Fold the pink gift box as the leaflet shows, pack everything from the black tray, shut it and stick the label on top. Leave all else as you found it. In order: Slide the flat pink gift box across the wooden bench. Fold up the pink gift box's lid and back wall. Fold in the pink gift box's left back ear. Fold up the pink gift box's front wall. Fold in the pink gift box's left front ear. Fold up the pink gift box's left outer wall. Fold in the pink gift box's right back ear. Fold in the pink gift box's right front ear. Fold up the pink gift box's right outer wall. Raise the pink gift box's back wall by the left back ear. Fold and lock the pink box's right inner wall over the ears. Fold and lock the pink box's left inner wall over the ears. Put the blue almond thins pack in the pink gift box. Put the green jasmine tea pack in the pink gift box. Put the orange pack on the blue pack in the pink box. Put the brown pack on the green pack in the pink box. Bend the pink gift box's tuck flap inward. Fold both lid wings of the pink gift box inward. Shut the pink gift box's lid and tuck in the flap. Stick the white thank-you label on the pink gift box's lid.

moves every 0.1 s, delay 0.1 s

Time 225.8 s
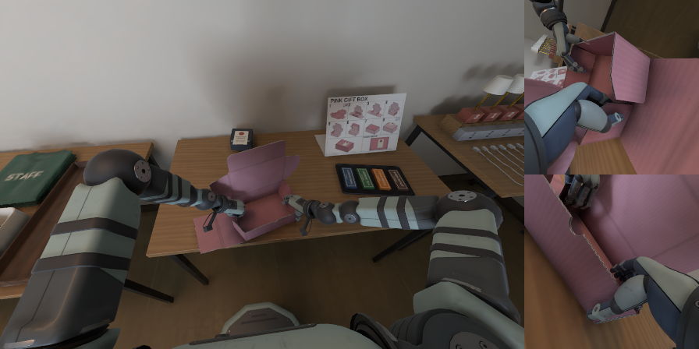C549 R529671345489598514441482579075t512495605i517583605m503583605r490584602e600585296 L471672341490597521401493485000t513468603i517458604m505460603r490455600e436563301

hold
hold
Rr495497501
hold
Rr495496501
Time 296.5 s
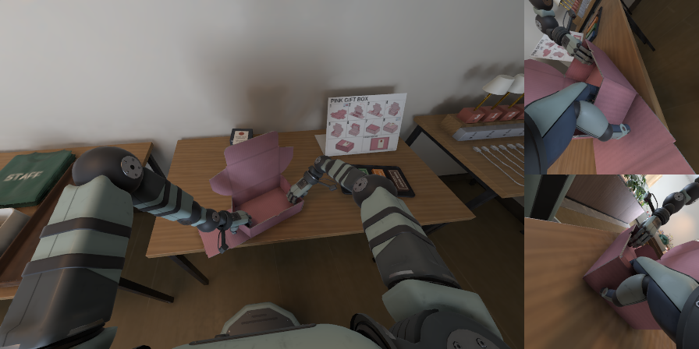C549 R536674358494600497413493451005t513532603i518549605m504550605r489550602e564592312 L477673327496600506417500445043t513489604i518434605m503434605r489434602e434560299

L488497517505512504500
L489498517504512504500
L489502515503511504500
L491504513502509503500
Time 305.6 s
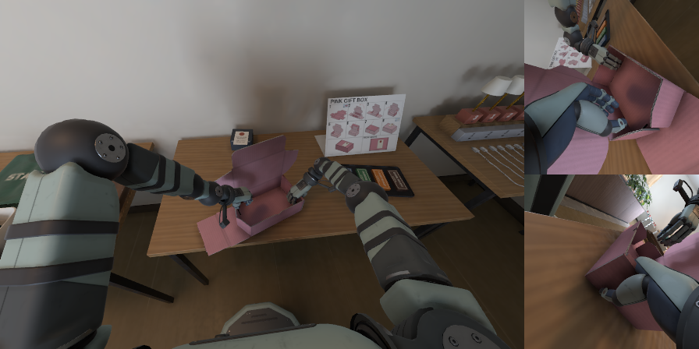C549 R537677360494600498413493451005t513531604i517548605m504549605r490549602e562597313 L481652343490598516415500447022t513478604i518444605m503444605r490443602e441545297

L546502527500492498500
L545502527500492498500
L544503526500493498500e525525505
L537506523500494498500e517529506
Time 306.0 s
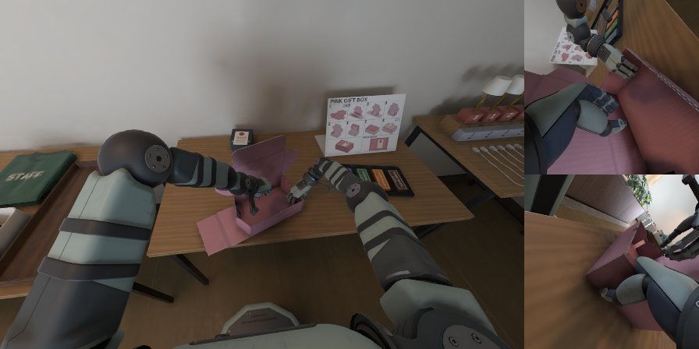C549 R537677360494600497413493451005t513531604i517548605m504549605r490550602e562597313 L499653354490598514422501437022t513478604i518444605m503444605r490443602e454552299

L529509519500495499500e513529505
L522512516500496500500e510530504
L518515513501497500500e509529502
L514517511501498500500e509530502
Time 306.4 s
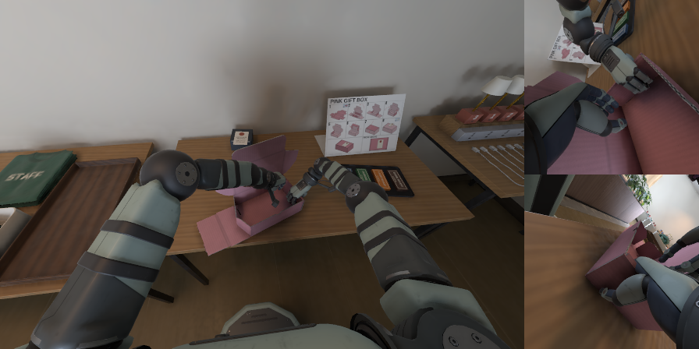C549 R537677360493600497413493451005t513532604i517548605m504549605r490550602e562597313 L512656362491599513427502432022t513478604i518444605m503444605r490443602e460564301

L512515510500498500500
L507510506
L503504503
hold
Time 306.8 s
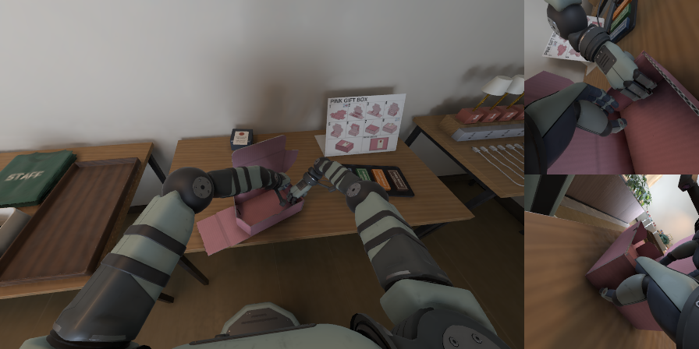C549 R536677360493600497413493451005t513532604i517548605m504549605r490550602e562597313 L517661366490599513429502430022t513478604i518444605m503444605r490443602e464574301

hold
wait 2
L501501501
L501502502
hold
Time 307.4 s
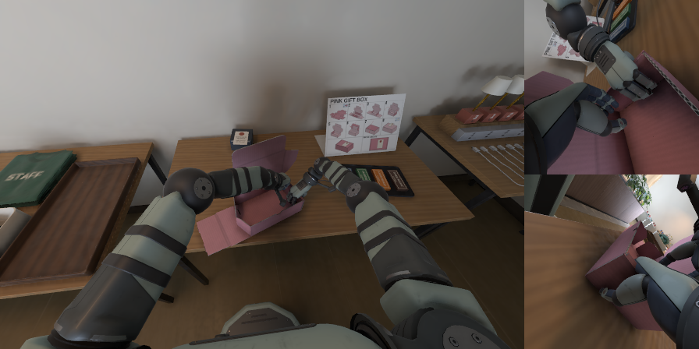C549 R537677360493600497413493451005t513532604i517548605m504549605r490550602e562597313 L517661366491599513429503430022t513478604i518444605m503444605r490443602e464574301

hold
hold
R501512493
R501508493
R501504493
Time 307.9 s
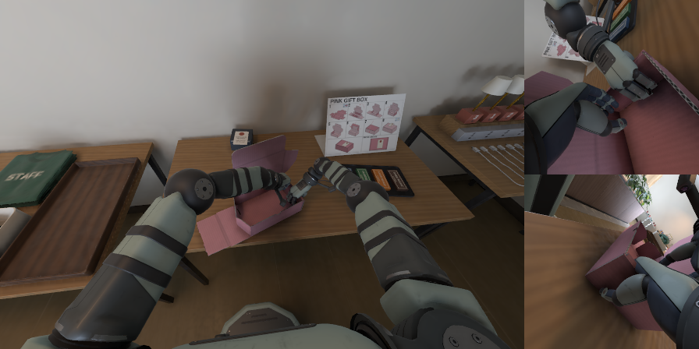C549 R536677360494600497413493451005t513531604i517548605m504549605r490550602e562596313 L517662366491599513429503430022t513478604i518444605m503444605r490443602e464574301

R501501493t501508497i500495498m500498499
Rt500503499i500498499m500499499r500499500
R500501494t501500500i500501500m500501500r500501500
Rt501500500
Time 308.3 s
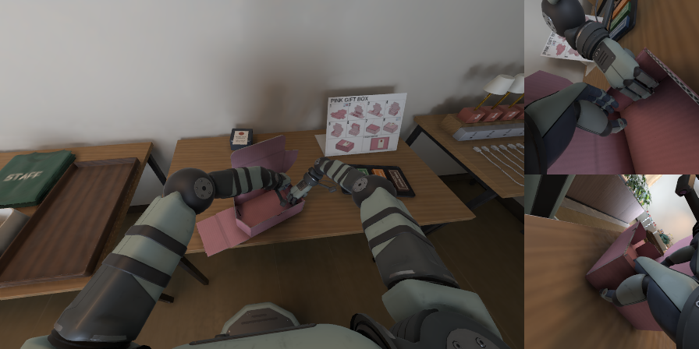C549 R536676358494600497413493452006t512530604i517548605m503549605r490549602e564592312 L517662365490599513429502430022t513478604i518444605m503444605r490443602e464574299

Rt501500500i500501500m500501500r500502500
Rt500500499i500501500m500501500
Rt500499500i500502500m500502500r500502500
Ri500502500m500502500r500502500
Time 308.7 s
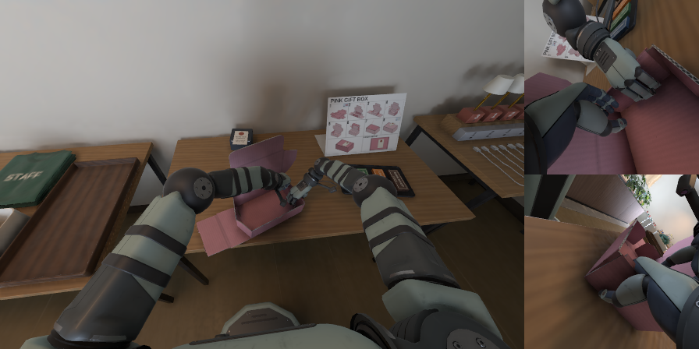C549 R536676357494600496413493452010t513528604i517550605m503551605r490551602e564592312 L517662365490599513429503430022t513478604i518444605m503444605r490443602e464574300

Rt501499500
hold
hold
hold
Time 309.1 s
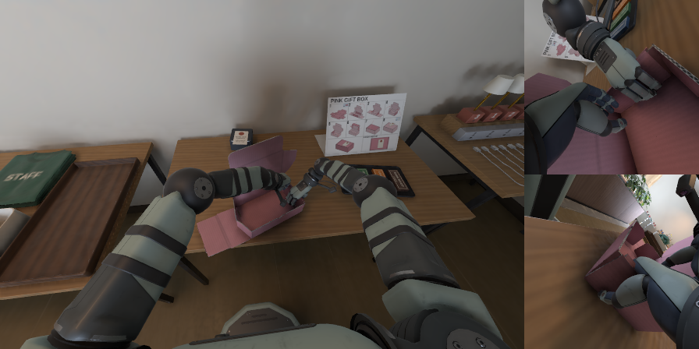C549 R536676357494600496413493452014t513527604i517553605m503553605r490553602e564592312 L517662365490599513429502430022t513478604i518444605m503444605r490443602e464574300

Rt500501500 L496492495
L491484490t500502500i500498500m500498500r500498500
L484477483500500499500t500505500i500494500m500494500r500494500
Ri500499499 L477477476499500499500t500508500i500492500m500492500r500492500
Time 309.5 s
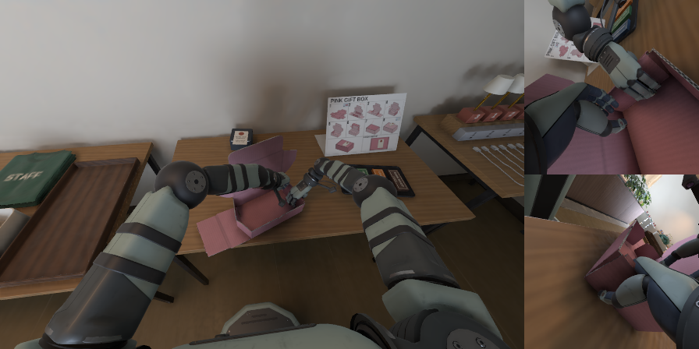C549 R536676357494600496413493452013t513527604i517553605m503553605r490553602e564592312 L515658362490599513429503430024t513479604i518443605m503443605r490442602e461569300

L471483470497499498500t500506500
L467492466496499498500
L465498465495499498500
Ri499499500 L464499465495499498500e461487496
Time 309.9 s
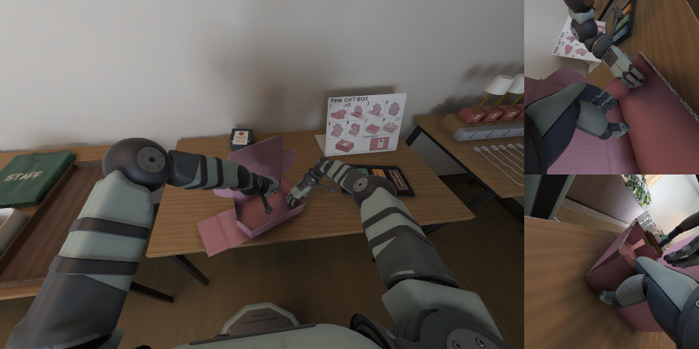C549 R536676357494600496413493452013t513527604i517553605m503553605r490553602e564592312 L503652350493599510430502429038t513486604i518435605m503435605r490435602e449556299

Rt500501499i499498500 L464499465495499497500
L464498465496499497500
Ri500498500 L465499466496499498500
Rt500502500 L468499468496499498500
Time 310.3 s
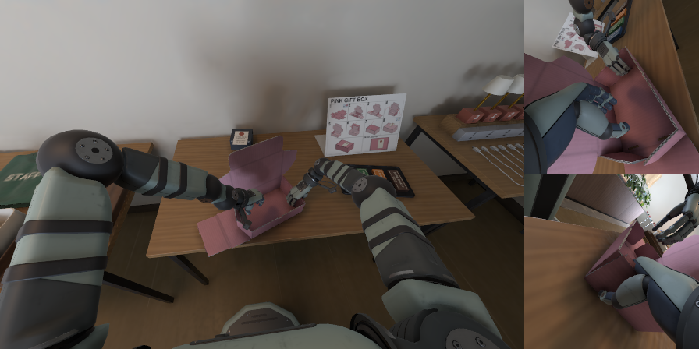C549 R537677357494600496413493452013t513527604i516552605m503553605r490553602e564593312 L488652335497600503431500428038t513486604i518435605m503435605r490435602e433550296

L474499474496499498500
Ri501499500m500499500 L481499481497499499500
L490500490
hold
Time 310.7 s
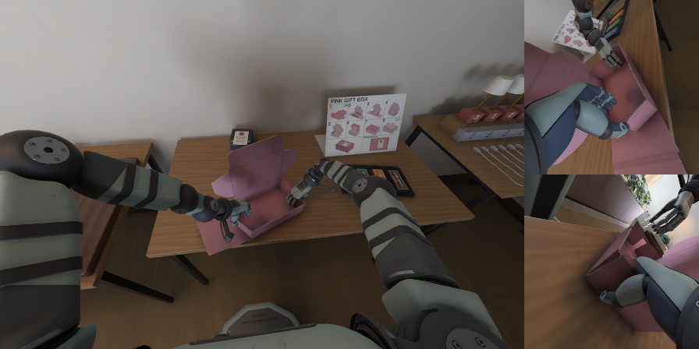C549 R537677357494600496413493452013t513527604i517552605m503553605r490553602e564593312 L479651325499600499432499427038t513486604i518435605m503435605r490435602e422547292

L500500499
hold
L500500500500501500500
L498501504502506501500
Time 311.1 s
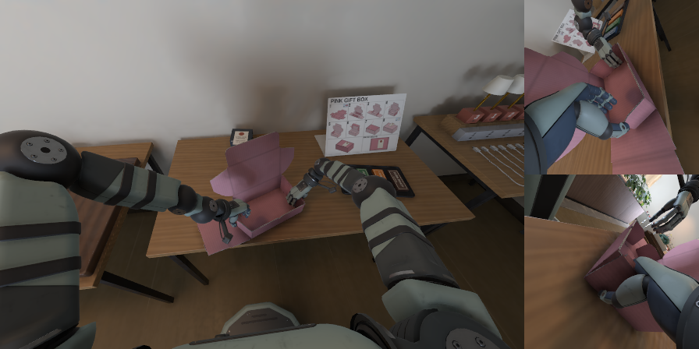C549 R537677357494600496413493452012t513527604i517552605m503552605r490553602e564593312 L478651325499600499432498427038t513486604i518435605m503435605r490435602e421547292

L495502508503511503500
L493503511504515504500
L493503512505516504500
Rt499502499i499499499 L493504512505517505500
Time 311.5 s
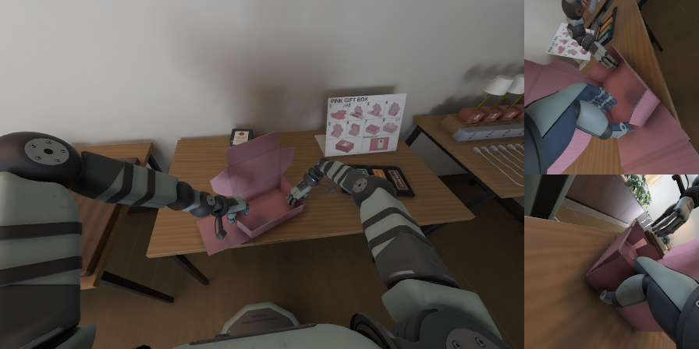C549 R537677357494600496413493452012t513527604i517552605m503552605r490553602e564593312 L476652329495600503421498439038t513486604i518435605m503435605r490435602e421548292

L493504512505517505500
L493504512504517505500
Rt500502499 L493505512504516504500t500498500i500502500m500502500r500502500
L493509511504514504500t500494500i500505500m500505500r500505500
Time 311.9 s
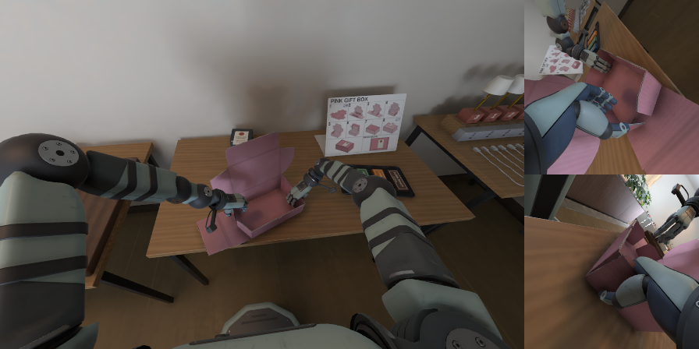C549 R537677357494600496413493452012t512527604i516552605m503552605r490553602e564593312 L473654334490599512408496460038t513486604i518435605m503435605r490435602e422549293

L494514509503511503500i500505500m500505500r500505500
Rt500502500i501499500 L496517506502506501500i500505500m500505500r500505500
L497518504t500496500m500501500e499520506
L498519502t501487497i500508498m500504499e499520505
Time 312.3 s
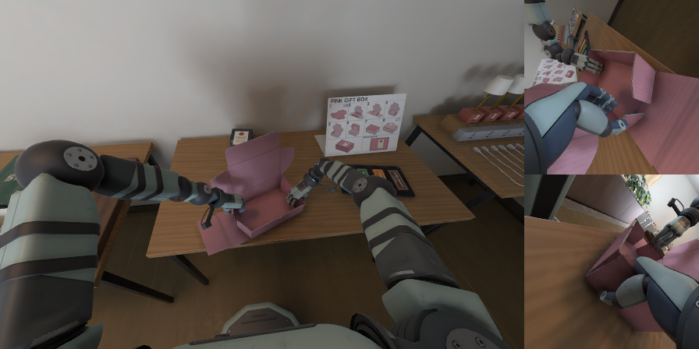C549 R536677357494600496413493452012t513527604i517552605m503552605r490553602e564593312 L471660338489598516404494473026t513480604i518441605m503441605r490441602e423554295

L498519502t500499500i500501500m500501500e501519505
L498519502e502519505
L498518503i500497501e502519505
L498518502e502518504
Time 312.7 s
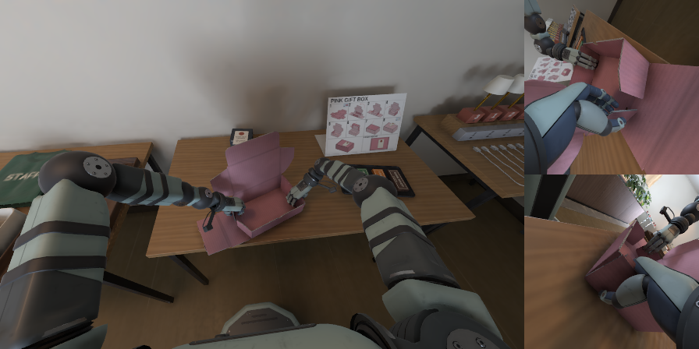C549 R537676357494600496413493452012t513527604i517552605m503552605r490553602e564592312 L470668339490598516404494473022t513477604i518443605m503443605r490442602e423561297

Ri500499501 L498516502e503518504
Rt501502500 L499510501e501512502
Ri499499500 L500503500
L500500499
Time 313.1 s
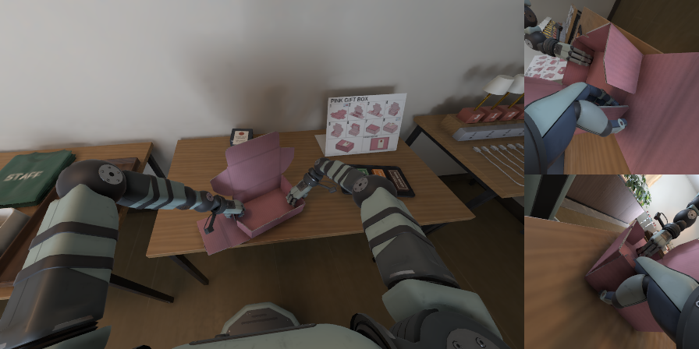C549 R537676357494600496413493452012t513527604i517552606m503552605r490553602e564592312 L469674340490598516404494472023t513479604i518443605m503443605r490442602e423567298

Lt500498500i500502500m500502500r500502500
Lt500495500i500505500m500505500r500506500
Rt500503499 Li500505500m500505500
Lt500496500i500505500m500505500r500506500
Lt500496500i500505500m500505500r500506500
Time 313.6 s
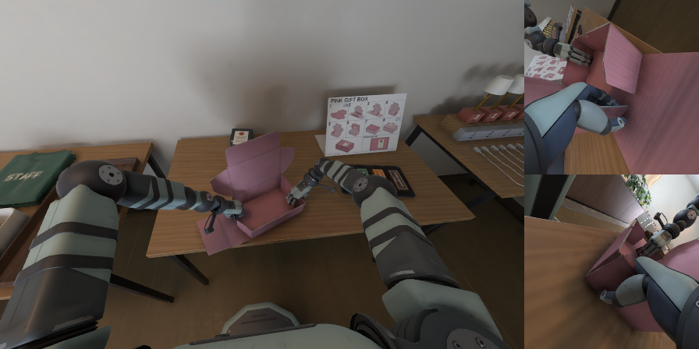C549 R537677357494600496413493452012t513527604i517552606m503552605r490553602e564593312 L469674340490598517404494472016t513475604i518447605m503447605r490447603e423567298

Ri501499499 Lt500496500i500506500m500505500r500506500
Rt500502499 Lt500496500i500506500m500505500r500506500
Lt500496500i500506500m500505500r500506499
Lt500501500i500505500m500505500r500501499
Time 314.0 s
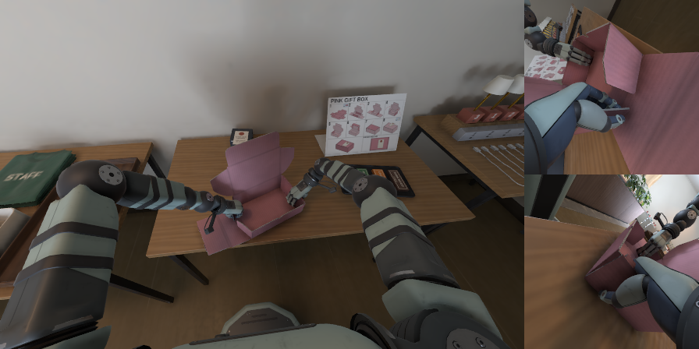C549 R537677357494600496413493452012t513528604i517552605m503552605r490553602e564593312 L469674340490598517404494472006t513471605i518453606m503453605r490453603e423567298

Lt500493498i500504498m500501499r500503499
Lt502479492i499510495m501504497r500505498
Lt504469484i499515491m501507495r501506498
Ri499499500 Lt505468482i499515491m501508495r501507497
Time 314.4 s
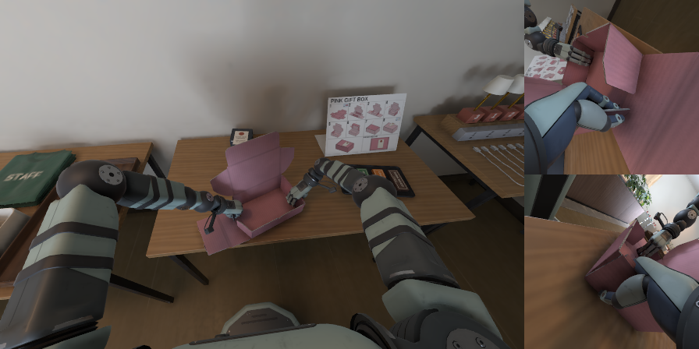C549 R537677357494600496413493452012t513527604i518552605m503552605r490553602e564593312 L469674340490598517404494473000t512470604i517459605m503455605r489454603e423567298

L501501499500498500500t505467482i499518490m500510496
L503504498500497500500i499519490
L504505498500496500500
L503507498500495500500m502510495
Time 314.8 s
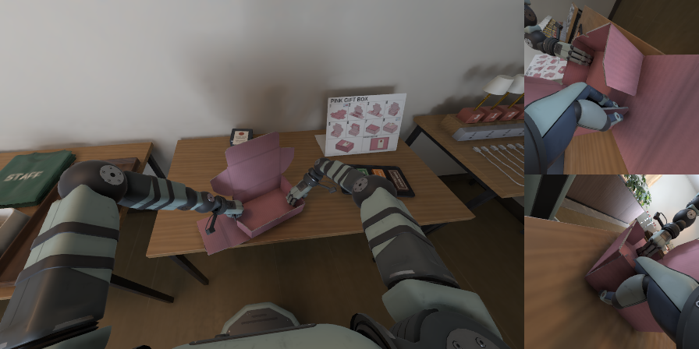C549 R536677357494600496413493452012t513527604i517552605m503552605r490553602e564593312 L470674340490598517404495471000t512468604i517459605m502456605r489454603e424568298

L503508497500495499500
L503508497500496499500
L501507497
hold
